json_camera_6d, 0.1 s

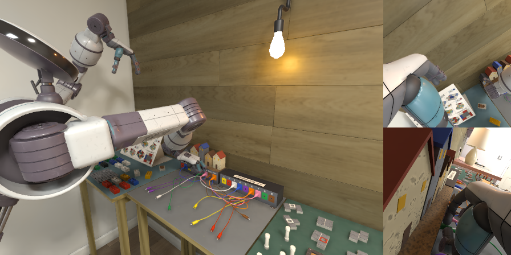R 50 284 1172, 40 89 22, 71 -14 -69, 0, tips 25 43 133, 32 69 137, 9 56 78. L -359 -313 1066, 2 98 22, -69 17 -71, 119, tips 21 14 152, 30 -130 154, 6 -130 154. Base. Camera 570, -2 -98 -22
{"right": {"position": [0.050, 0.284, 1.172], "rotation": [0.585, -0.432, 0.686, 0.708, -0.141, -0.692], "gripper": 0.000, "thumb": [0.025, 0.043, 0.133], "index": [0.032, 0.069, 0.137], "middle": [0.009, 0.056, 0.078]}, "left": {"position": [-0.359, -0.313, 1.066], "rotation": [0.727, 0.138, -0.673, -0.686, 0.173, -0.706], "gripper": 0.119, "thumb": [0.021, 0.014, 0.152], "index": [0.030, -0.130, 0.154], "middle": [0.006, -0.130, 0.154]}, "base": [0.000, 0.000, 0.000]}

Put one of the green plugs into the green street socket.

{"right": {"position": [0.048, 0.286, 1.169], "rotation": [0.584, -0.429, 0.689, 0.710, -0.143, -0.690], "gripper": 0.002, "thumb": [0.025, 0.041, 0.133], "index": [0.032, 0.073, 0.137], "middle": [0.009, 0.056, 0.080]}, "left": {"position": [-0.359, -0.313, 1.067], "rotation": [0.727, 0.138, -0.673, -0.686, 0.173, -0.707], "gripper": 0.119, "thumb": [0.021, 0.014, 0.152], "index": [0.030, -0.130, 0.154], "middle": [0.006, -0.130, 0.154]}, "base": [0.000, 0.000, 0.000]}
